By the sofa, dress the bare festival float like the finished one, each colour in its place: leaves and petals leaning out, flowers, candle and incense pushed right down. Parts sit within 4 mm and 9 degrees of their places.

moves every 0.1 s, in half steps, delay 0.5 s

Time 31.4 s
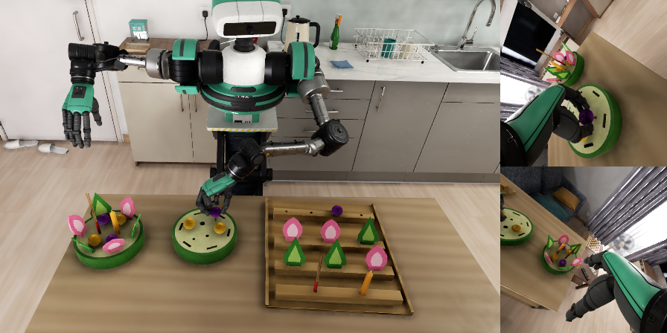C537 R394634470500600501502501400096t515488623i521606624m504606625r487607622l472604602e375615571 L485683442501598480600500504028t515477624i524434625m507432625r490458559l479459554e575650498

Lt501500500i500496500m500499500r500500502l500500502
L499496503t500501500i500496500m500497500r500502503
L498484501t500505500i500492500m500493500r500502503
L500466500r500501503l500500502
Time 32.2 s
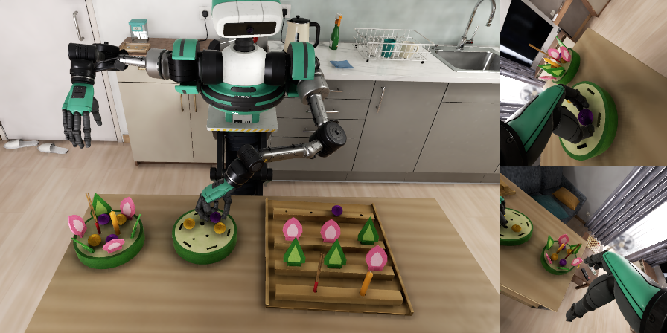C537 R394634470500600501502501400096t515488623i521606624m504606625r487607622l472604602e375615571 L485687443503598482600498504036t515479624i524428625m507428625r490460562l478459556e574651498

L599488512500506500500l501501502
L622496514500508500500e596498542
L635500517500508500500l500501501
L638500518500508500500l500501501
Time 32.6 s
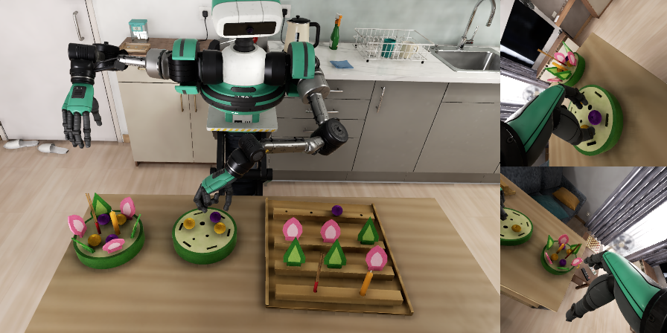C537 R394634470500600501502501400096t515488623i521606624m504606625r487607622l472604602e375615571 L486675443502598481600498503047t515484624i524422625m507422625r490460565l478459557e577647496

L638500518500508500500
L637502516500508500500
L637502516500508500500
L637502516500508500500
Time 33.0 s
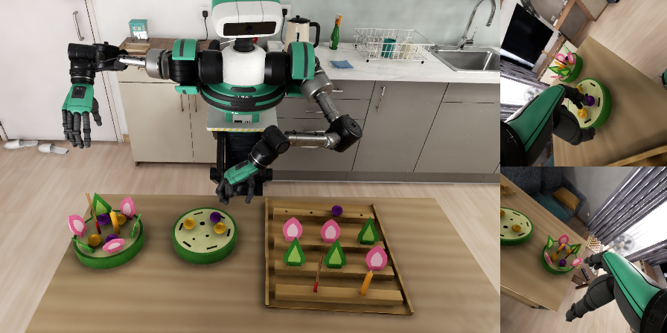C537 R394635470500600501502501400096t515488623i521606624m504606625r487607622l472604602e375615571 L508673445501598480600498499047t515484624i524422625m507422625r490460566l479460559e595647505

L637500516502508499500
L637504516502508499500
L629518515501508502500e541468558
L616534515501506502500
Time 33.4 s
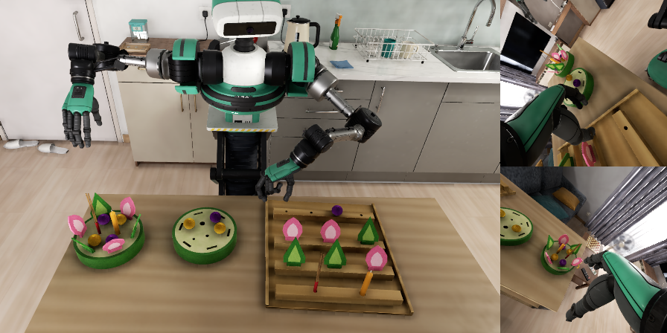C537 R394634470500600501502501400096t515488623i521606624m504606625r487607622l472604602e375615571 L536673449500598479600499493047t515484624i524422625m507422625r490460566l479461560e612644519

L585538510500504500500
L552534506
L523520502501502497500
hold
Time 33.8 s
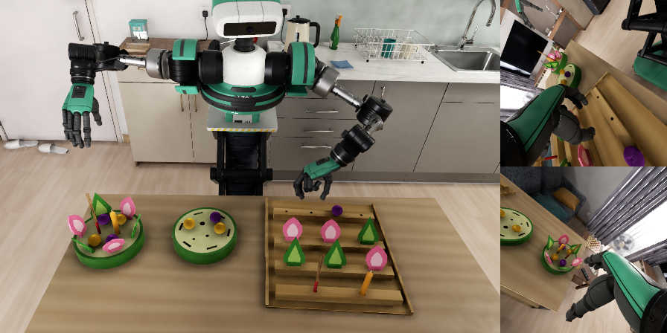C537 R394634470500600501502501400096t515488623i521606624m504606625r487607622l472604602e375615571 L564673453498598479599499487047t515484624i524422625m507422625r490460566l479461560e622639532

L500500500
L500500500500500500500
hold
L500502500t500497500i499503500m500502500
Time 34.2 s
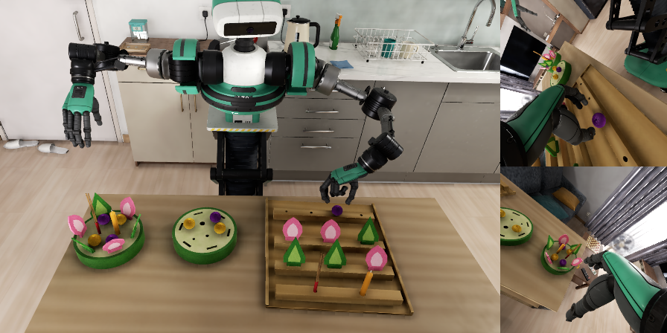C537 R394634470500600501502501400096t515488623i521606624m504606625r487607622l472604602e375615571 L580680455497598479599500485047t515484624i524422625m507422625r490460566l479461560e625637537

L500516500t500495500i499505500m500505500
L500530500
L500536500t500496500i500505500m500505500
L500534500t500496500i500505500m500505500
L500522500t500496500i500505500m500505500
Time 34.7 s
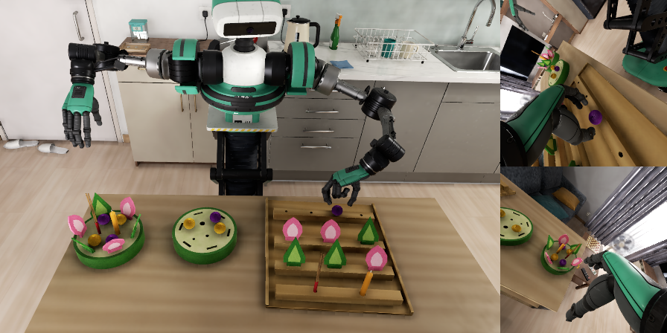C537 R394634470500600501502501400096t515488623i521606624m504606625r487607622l472604602e375615571 L581681455497598480599500484046t515484624i524422625m507422625r490460566l479461560e625637537

Lt500496500i500505500m500505500
Lt500496500i500505500m500505500
Lt500499500i500501500m499500500
L500500500t500494499i500502499m499501499r500499499l500499498
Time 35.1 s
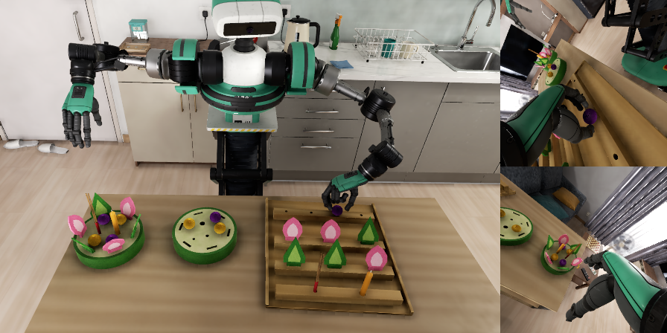C537 R394634470500600501502501400096t515488623i521606624m504606625r487607622l472604602e375615571 L581688455497598480599500484035t515478624i523429625m507429625r490460566l479461560e624639537

Lr500500497l501500497
L500498500t500493498i500504499m500504499
L500484500r500500497l500500497
L498462501r500500497
L496430500l500499498
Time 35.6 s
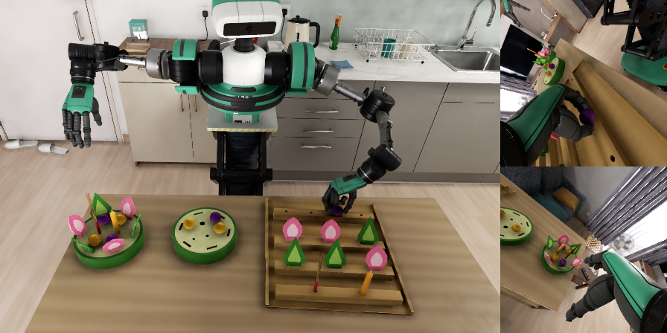C537 R394634470500600501502501400096t515488623i521606624m504606625r487607622l472604602e375615571 L580689455497598480599500484030t515477625i524432626m506432625r490460566l479461560e624639537

L488408497500498500500
L464408491500494500500r499499499l500499498
L434424483500490500500
L400454473500486500500e473510449
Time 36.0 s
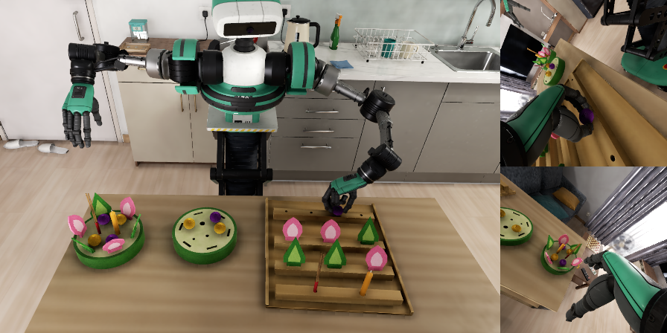C537 R394634470500600501502501400096t515488623i521606624m504606625r487607622l472604602e375615571 L581687455497598480599500484028t515475624i524433625m506432625r491460562l479461556e624638537

L379480465500484500500r500499499e461518439
L366494462501482502500e452522432
L364500461499480503500
L362500462498480501500
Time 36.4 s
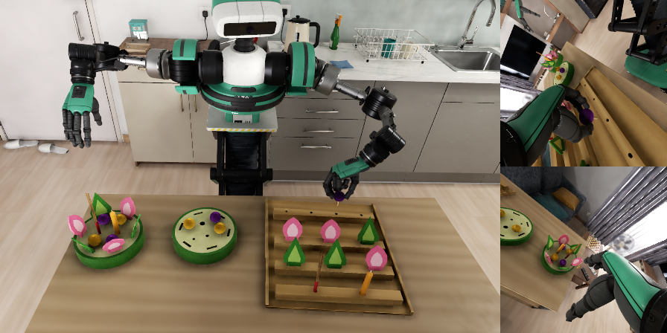C537 R394634470500600501502501400096t515488623i521606624m504606625r487607622l472604602e375615571 L575669453498598479599500487028t515476624i524433625m506432625r490460560l479460554e623636533

L362500462498480501500
L362500462498480501500
L364500461498482501500
L364500461498482501500
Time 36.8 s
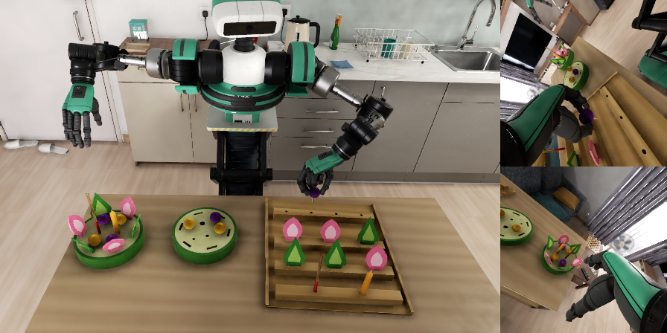C537 R394635470500600501502501400096t515488623i521606624m504606625r487607622l472604602e375615571 L550665446500598480600500499028t515476624i524433625m506432625r490459559l478460553e613641519

L364502461498480501500
L364506461498480501500e394486451
L365516463498480501500e390484460
L372542464498482501500
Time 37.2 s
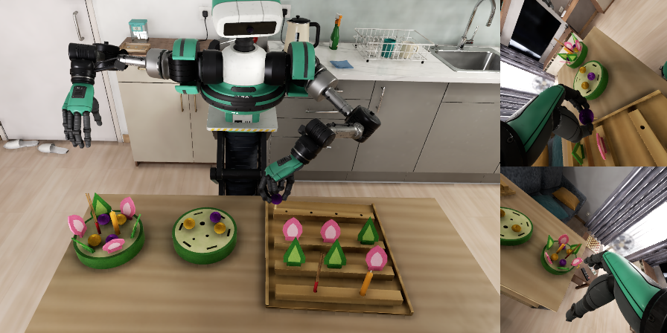C537 R394634470500600501502501400096t515488623i521606624m504606625r487607622l472604602e375615571 L522665438503598480599500513028t515476624i524433625m506432625r490459559l478460553e596643504

L385564469498484501500
L417562476498488501500
L448548485496492502500
L477528493
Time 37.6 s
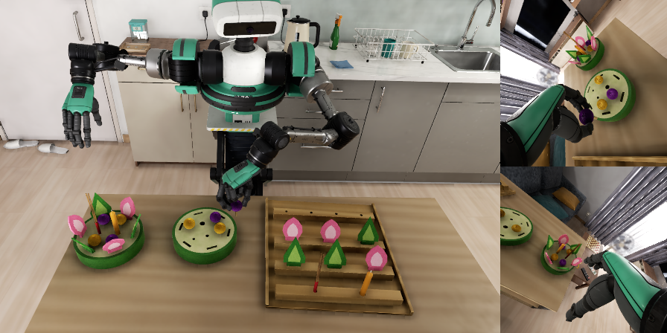C537 R394634470500600501502501400096t515488623i521606624m504606625r487607622l472604602e375615571 L494666430506598481596499527028t515476624i524433625m506432625r490459559l478460553e573640493

hold
hold
hold
hold
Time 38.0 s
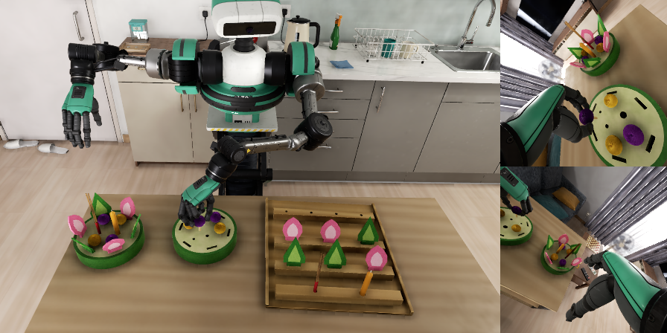C537 R394635470500600501502501400096t515488623i521606624m504606625r487607622l472604602e375615571 L472676424508598482593499536028t515476624i524433625m506432625r490459559l478460553e555641491

hold
L500506500
L500510500
L498512501
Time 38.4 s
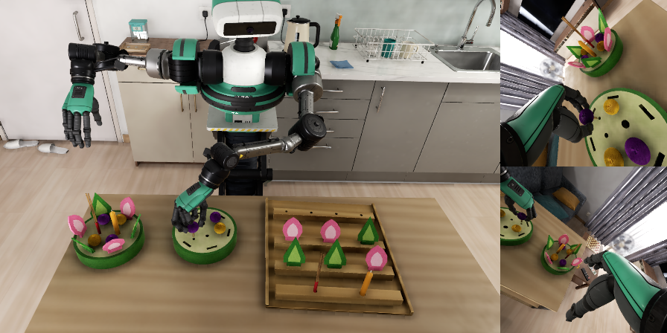C537 R394634470500600501502501400096t515488623i521606624m504606625r487607622l472604602e375615571 L471679423507598481593500537028t515476624i524433625m506432625r490459559l478460553e555642492

L500508500t501494499i499504499
L500508500
L500508500
hold
hold
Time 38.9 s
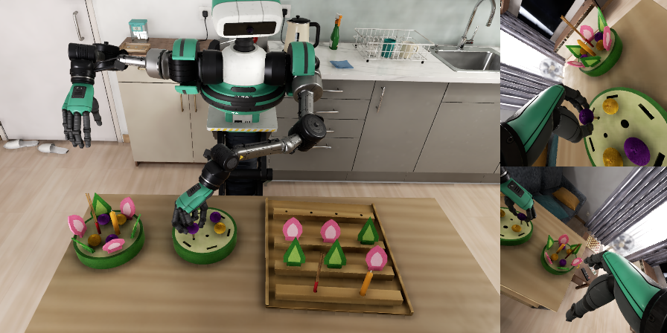C537 R394634470500600501502501400096t515488623i521606624m504606625r487607622l472604602e375615571 L470680423507598481593500537028t515476624i524433625m506432625r490459559l478460553e555642492

hold
L502510499502500499500t500497500i500502500m500501500
L502520499t500499500i500501500m500501500
L500526500504500498500t500501500i500499500m500499500
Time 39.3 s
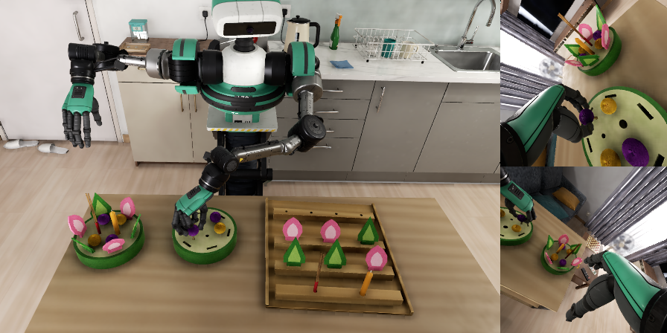C537 R394634470500600501502501400096t515488623i521606624m504606625r487607622l472604602e375615571 L470682423507598481593500537028t516476624i524433625m506433625r490459559l478460553e554643492

L500522500t500502500i500498500m500498500
L500514500t500502500i500497500m500497500
hold
Li500497500m500497500r500500502l500500502
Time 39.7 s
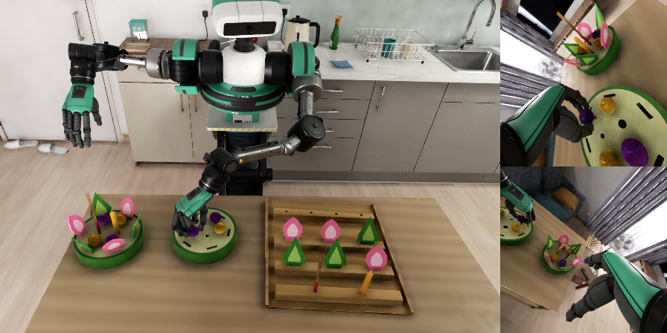C537 R394634470500600501502501400096t515488623i521606624m504606625r487607622l472604602e375615571 L470684423508598481593500537029t515476624i524433625m506432625r490459559l478460553e554644492

Lr500500503l501502503
Lt500501500i500498500m500498500r500500504
L500492500l501502503
L501482502i500499500m500499500r500500502l500500502
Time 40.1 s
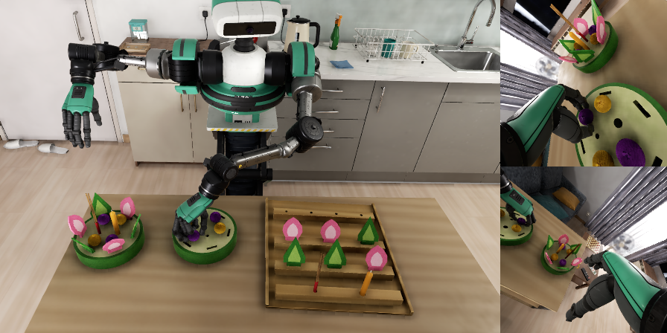C537 R394634470500600501502501400096t515488623i521606624m504606625r487607622l472604602e375615571 L470687423508598482593499537034t515478624i524430625m506429625r490459559l478460553e553644493

L501464502r500500502l500500502
L503452501
L514444498501496502500r500500502l500500501
L534442497500492504500r500501501l500499501
L567450492499484507500r500501501e567494496
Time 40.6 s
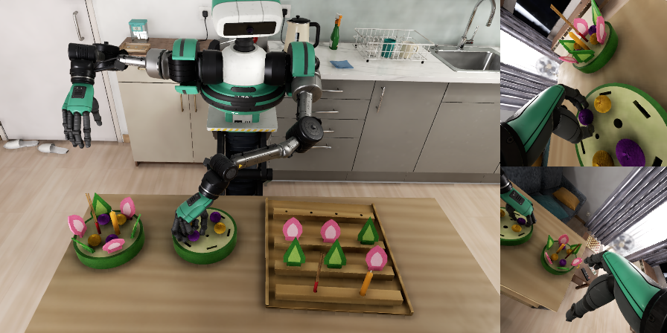C537 R394634470500600501502501400096t515488623i521606624m504606625r487607622l472604602e375615571 L470686423508598482593499537037t515479624i524427625m506427626r490459563l479462557e553644493

L597460489499476512500e592504507
L620476486500470513500
L629488487498468514500
L632500487496468515500
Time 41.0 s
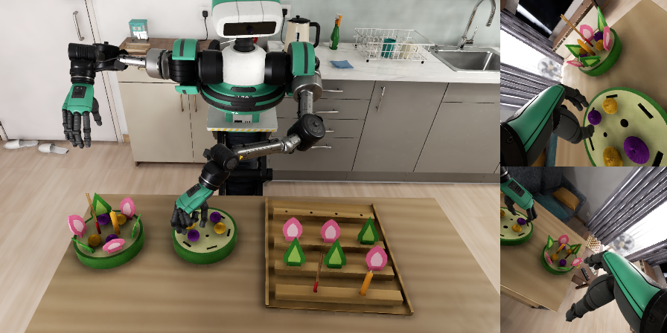C537 R394635470500600501502501400096t515488623i521606624m504606625r487607622l472604602e375615571 L472676423508598483592500539037t515479624i524427625m506427626r490459565l479462559e557641491

L631500486496468515500
L631500486495468513500
L631500486494468514500
L630502488494468514500e580502559
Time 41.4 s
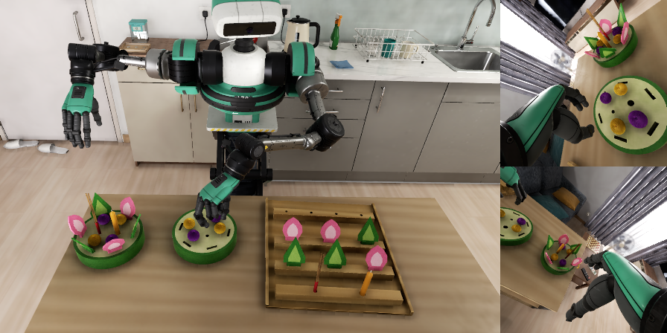C537 R394634470500600501502501400096t515488623i521606624m504606625r487607622l472604602e375615571 L493669421503598482583508555038t515479624i524427625m506427626r490460566l479461559e577644495

L630500488493468512500
L630500488490468511500
L630500488490468511500
L629500487490466511500
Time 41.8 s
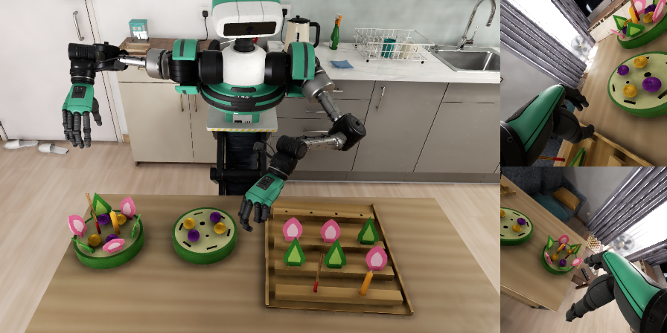C537 R394634470500600501502501400096t515488623i521606624m504606625r487607622l472604602e375615571 L520669418497598478567519572038t515479624i524427625m506427626r490460566l479461559e596648506

L629500487489466510500
L630504488487468511500
L628504489486468509500
L619510489488470508500
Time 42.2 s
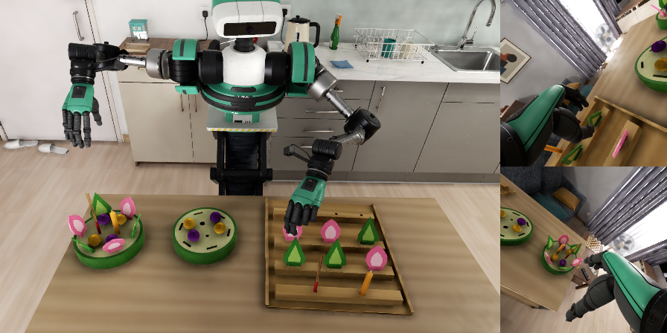C537 R394634470500600501502501400096t515488623i521606624m504606625r487607622l472604602e375615571 L548669415493595471546529584038t515479624i524427625m506427626r490460566l479461559e610647519

L608514488489472505500e517492532
L579516493491480504500
L549510496495488503500
L523506498498494501500
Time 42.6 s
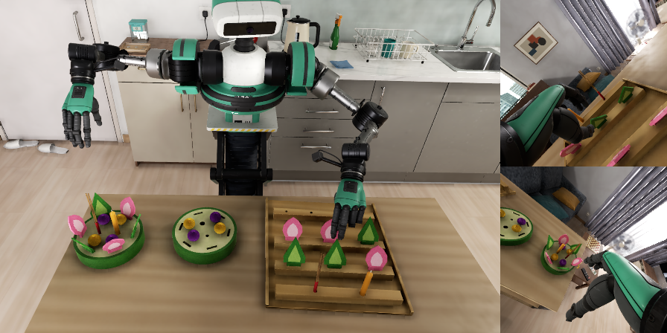C537 R394634470500600501502501400096t515488623i521606624m504606625r487607622l472604602e375615571 L575669412494592461522539589038t515479624i524427625m506427626r490460566l479461559e618645531

hold
hold
hold
hold
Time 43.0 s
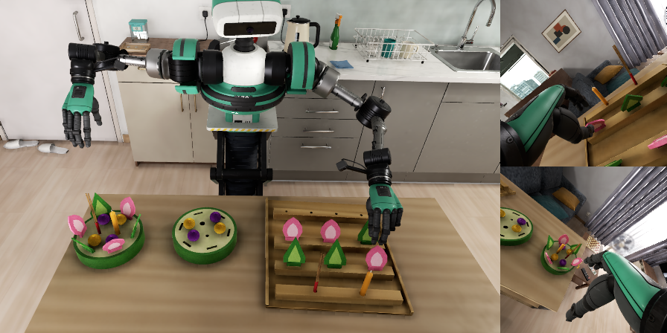C537 R394634470500600501502501400096t515488623i521606624m504606625r487607622l472604602e375615571 L595672410497589454505546588038t515479624i524427625m506427626r490460566l479461559e621644536

L496510502499498498500t500497500i500503500m500503500
L494520501t500495500i500505500m500505500
L495532494i500505500m500505500
L498536486t500496500i500505500m500505500
L499532485t500496500i500505500m500505500
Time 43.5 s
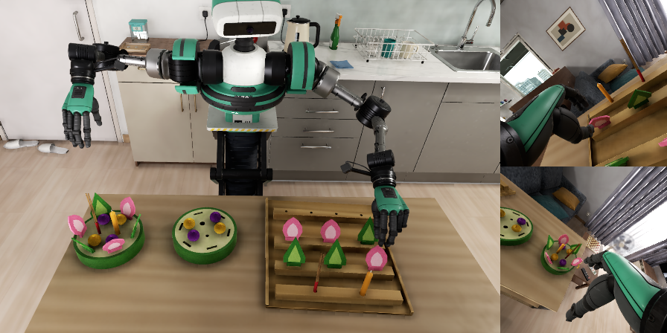C537 R394634470500600501502501400096t515488623i521606624m504606625r487607622l472604602e375615571 L597672410498588453503547588038t515479624i524427625m506427626r490460566l479461559e621644536

L498522487t500496500i500505500m500505500
L499510494t500496500i500506500m500506500
Lt500496500i500506500m500506500
Lt500496500i500506500m500506500
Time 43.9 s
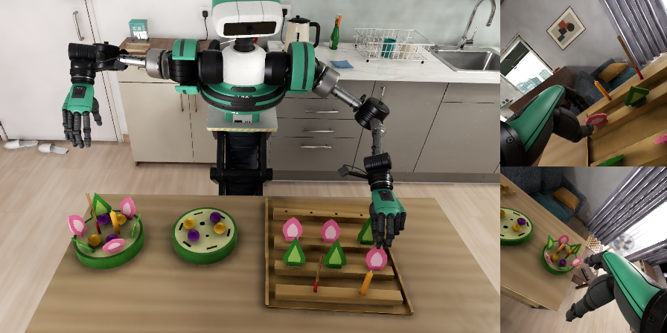C537 R394634470500600501502501400096t515488623i521606624m504606625r487607622l472604602e375615571 L596677409499588453503547588028t515475624i524432625m506431626r490460566l479461559e619648535

Lt500496500i500506500m500506500
Lt499496500i500506500m500506500
Lt499496500i499506500m500506500
Lt500495500i499505500m500505500
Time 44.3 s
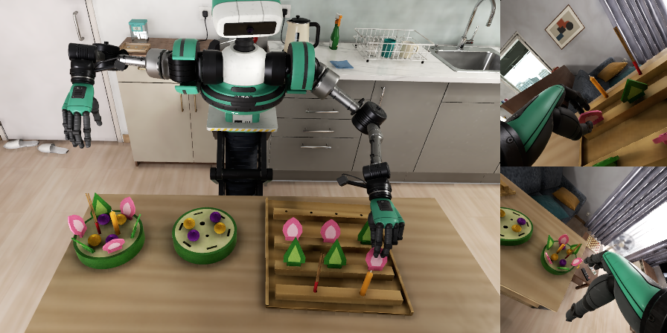C537 R394634470500600501502501400096t515488623i521606624m504606625r487607622l472604602e375615571 L596681407499588453503547588018t515471624i524438626m506438626r490460566l479461559e618649533

Lt500495500
Lt500498499i500502499m500502499
Lt501494498i499504498m500504498r500500499l500500499
L500498500t501493497i499505498m500504497r500500497l501500497
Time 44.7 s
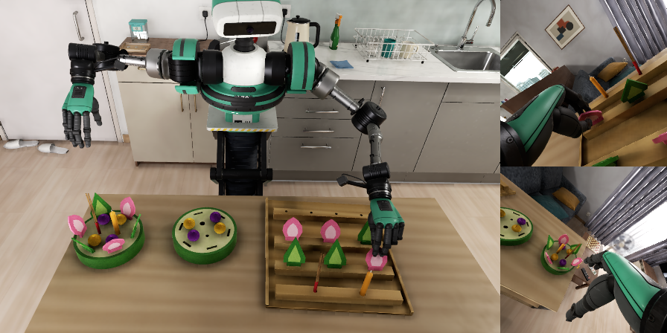C537 R394634470500600501502501400096t515488623i521606624m504606625r487607622l472604602e375615571 L596681407499588453503547588006t515466624i524445626m506445626r490460566l479461559e618649533

L500484500t501492498m500505498
L500462500r500500497
L496430502r500500497l500500498
L487404506502502499500m499504498l500500498
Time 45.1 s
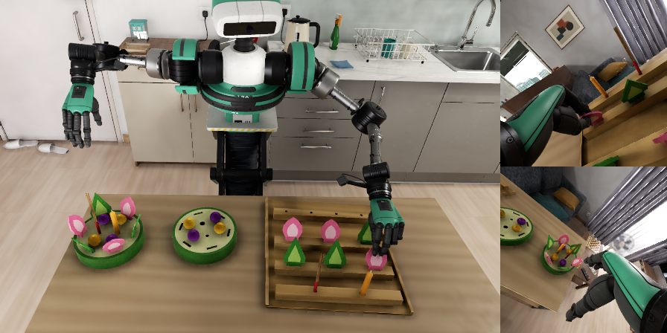C537 R394634470500600501502501400096t515488623i521606624m504606625r487607622l472604602e375615571 L596681407499588453503547588002t515464625i524448626m506448626r490460566l479461559e618649533

L466394517502506499500
L437400526500512500500r500499497l500499498
L407428538502516499500
L387456546503520501500e501492493
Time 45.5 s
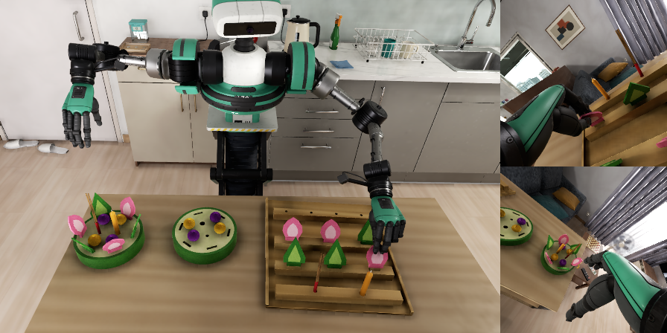C537 R394634470500600501502501400096t515488623i521606624m504606625r487607622l472604602e375615571 L596676407499588453503547588000t515464625i524449626m507449626r490460563l479461556e619647533

L376484551503522501500r499499499l500499499
L374494552503524501500
L372502553504524500500
L374500552504522498500
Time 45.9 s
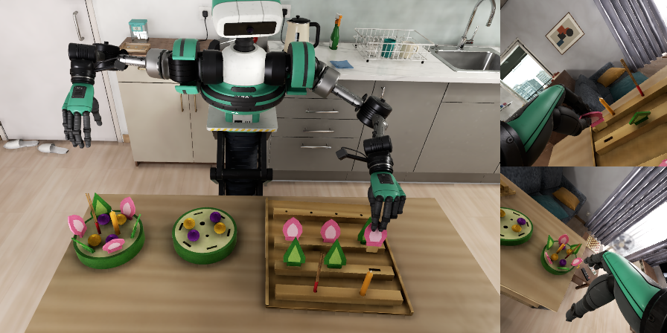C537 R394634470500600501502501400096t515488623i521606624m504606625r487607622l472604602e375615571 L586655411497588453508547588000t515464625i524449626m506449626r490459560l479460554e621642532

L373500550502522499500
L373500550503522501500
L373500550503522501500e460520459
L374502552502524499500
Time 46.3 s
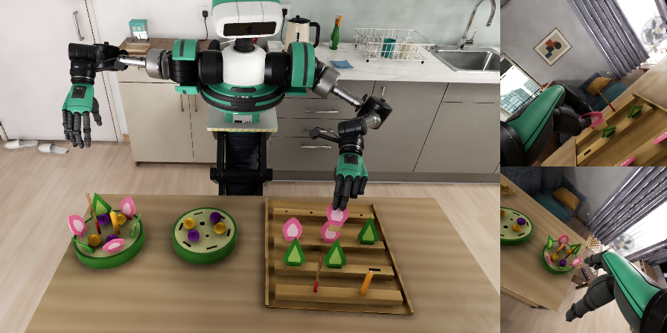C537 R394634470500600501502501400096t515488623i521606624m504606625r487607622l472604602e375615571 L560652422490589456522545587000t515464625i524449626m506449626r490458558l478459553e618644529

L374514552502524499500
L376532551502522499500
L382560546503520501500
L396580542502518499500
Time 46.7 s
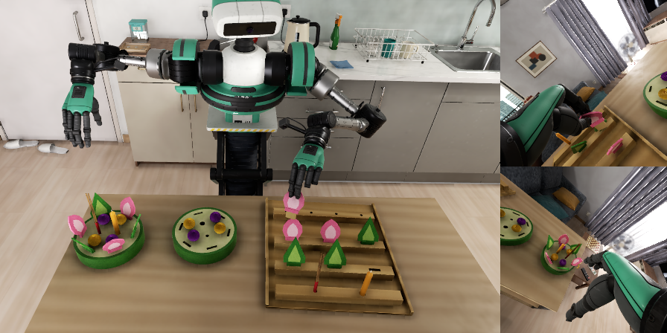C537 R394634470500600501502501400096t515488623i521606624m504606625r487607622l472604602e375615571 L533652432484590460536543583000t515464625i524449626m506449626r490458558l478459553e611649521

L423574533502514499500
L452550521500510500500
L478524510
hold
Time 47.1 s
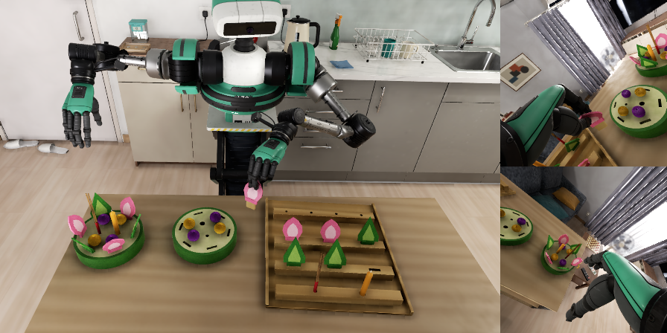C537 R394634470500600501502501400096t515488623i521606624m504606625r487607622l472604602e375615571 L507657443478591464549542576000t515464625i524449626m506449626r490458558l478459553e598656514

L500500500
hold
hold
hold
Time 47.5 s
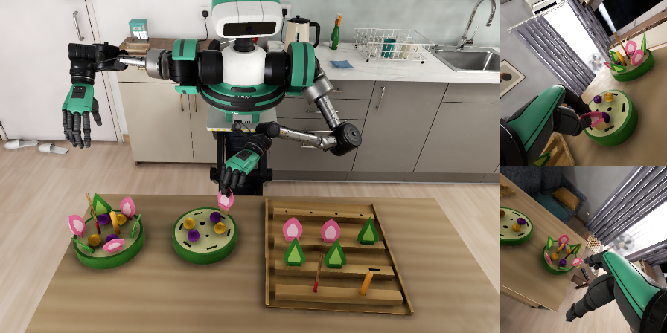C537 R394634470500600501502501400096t515488623i521606624m504606625r487607622l472604602e375615571 L492670449476591467556541572000t515464625i524449626m506449626r490458558l478459553e592662514

L500502500
L500504500501500502500
L498506501
L498506501
L499506503
L501508502t500492497r500499499
L500510500
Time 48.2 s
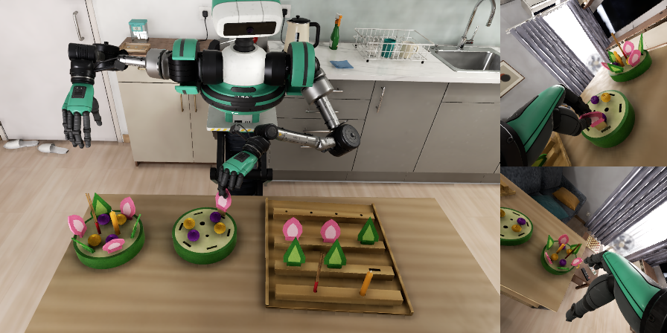C537 R394634470500600501502501400096t515488623i521606624m504606625r487607622l472604602e375615571 L491671449475591467556541572000t515464625i524449626m506449626r490458558l478459553e592663515

L500512500
L500510500
hold
hold
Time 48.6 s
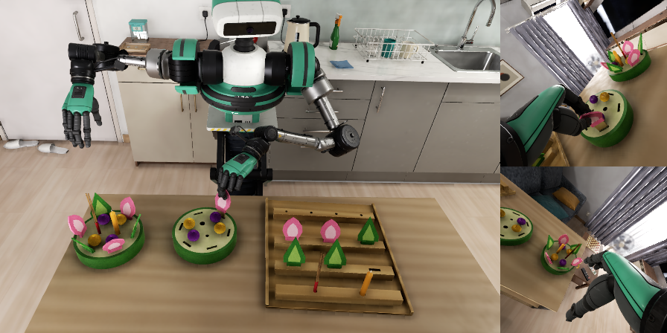C537 R394634470500600501502501400096t515488623i521606624m504606625r487607622l472604602e375615571 L491672450475591468556541572000t515464625i524449626m506449626r490458558l478459553e592663515

hold
L500508500t500496499i500502499m500502499
L500518500t500499500i500501500m500501500
L500524500498500501500t500501500i500499500m500499500
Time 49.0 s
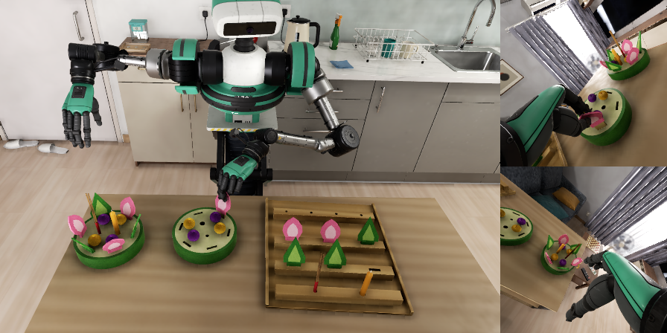C537 R394634470500600501502501400096t515488623i521606624m504606625r487607622l472604602e375615571 L491675449475591468556541572000t515464624i524449626m506449626r490458557l478459553e592664516

L500522500t500502500i500498500m500498500
L501514502i500496500m500497499
Lt500503500m500497500
Lt500504500i500492500m500492500r500501502l500501502
Lt500502500r500502504l500501504
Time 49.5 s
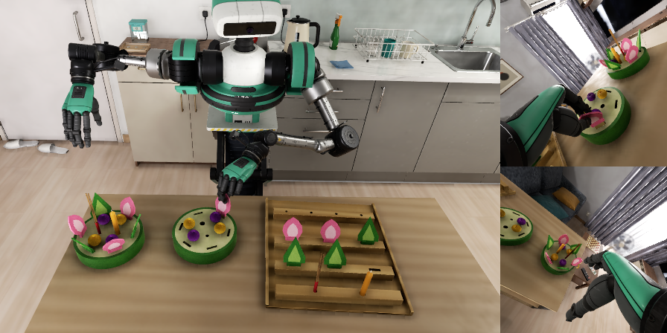C537 R394634470500600501502501400096t515488623i521606624m504606625r487607622l472604602e375615571 L491677449475591468556541572002t515465624i524448626m506448626r490458557l478459553e592665517

Lt501499500r500503504
L500496500t501499500i500497500m500497500r500501505l500500503
L503484505t500504500i500494500m500494500r500500504
L507470510t500505500l500500502e513486494
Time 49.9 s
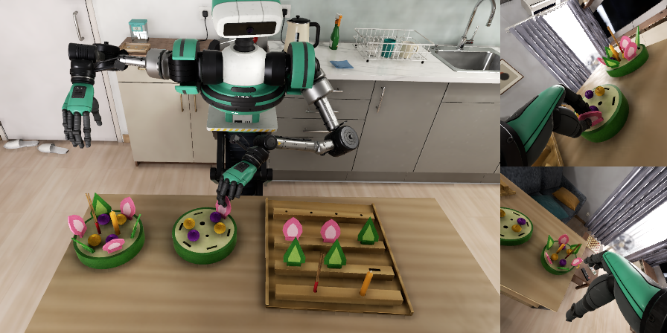C537 R394634470500600501502501400096t515488623i521606624m504606625r487607622l472604602e375615571 L491680450474591467556542572007t514467624i524445626m506445626r490458557l478459553e592666518

L510456511r500500502
L511452510
L522466505500498500500r500500501l501501501
L537484498500494500500
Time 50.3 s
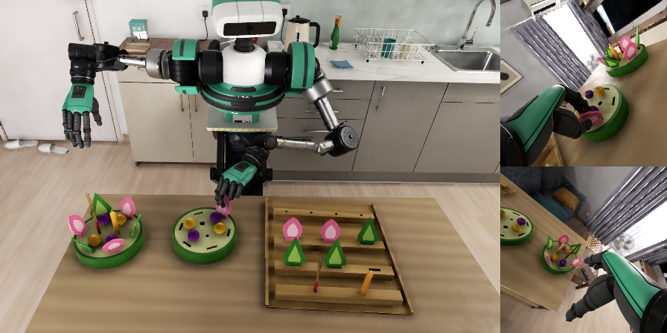C537 R394634470500600501502501400096t515488623i521606624m504606625r487607622l472604602e375615571 L491679450474591467556542572014t515468624i524438626m506438626r490460563l478460557e592666518

L568496489499488503500
L600500483499482503500
L624500480498480501500
L632500479498478501500e581452561
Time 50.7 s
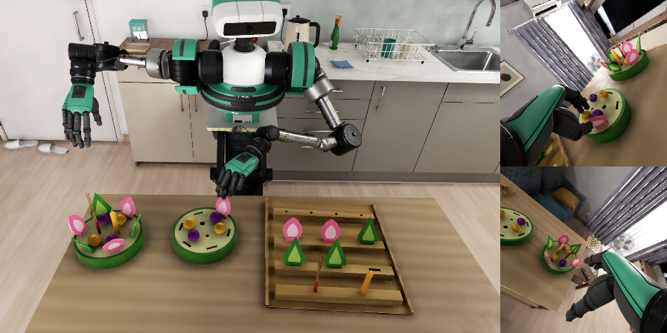C537 R394634470500600501502501400096t515488623i521606624m504606625r487607622l472604602e375615571 L493670452474591467556542572024t515472624i524434626m506433626r490460565l478460558e595662517

L634500479498476501500
L634500478498476501500
L634500478497476499500
L635500477499476498500
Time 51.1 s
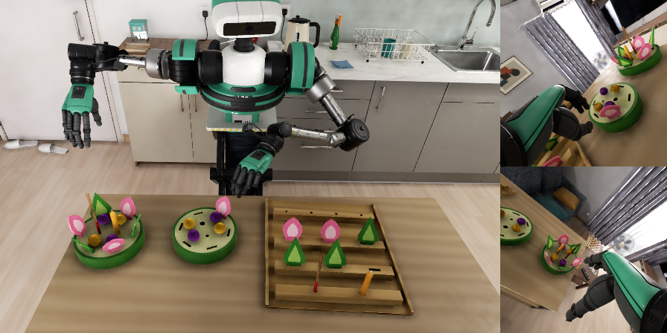C537 R394635470500600501502501400096t515488623i521606624m504606625r487607622l472604602e375615571 L510670449477590464548543577024t515473624i524433626m506433626r490460566l479461559e608658526

L636500479500476500500
L635500477498476501500
L635500477497476499500
L634498478497478499500
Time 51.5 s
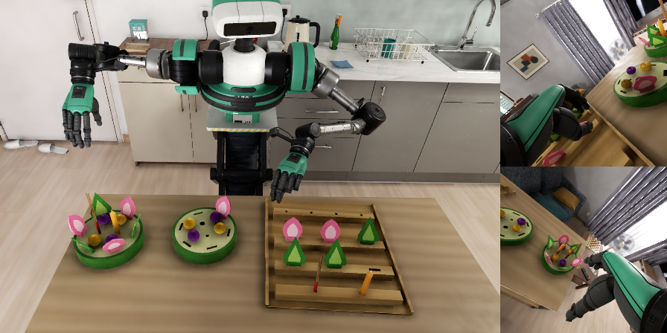C537 R394634470500600501502501400096t515488623i521606624m504606625r487607622l472604602e375615571 L538669444482589459534545583024t515473624i524433626m506433626r490460566l479461559e622646540

L626498479497478499500
L613500481497480499500
L582502487500484500500
L551500491500490500500
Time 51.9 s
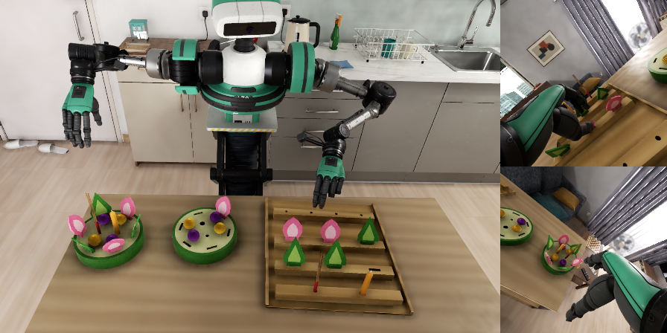C537 R394634470500600501502501400096t515488623i521606624m504606625r487607622l472604602e375615571 L567670440490589456519546587024t515473624i524433626m506433626r490460566l479461559e629630551

L524500495
hold
hold
hold
